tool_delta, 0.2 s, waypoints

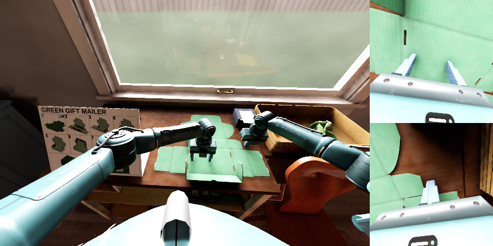R 332 559 444, 1 99 17, 100 0 -6, 0. L 79 558 358, 0 100 1, 100 0 -6, 74. Base. Camera 573, 0 67 74, 100 0 0

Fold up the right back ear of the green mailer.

R504492503500500500501 L499500514499500500501 B500500500
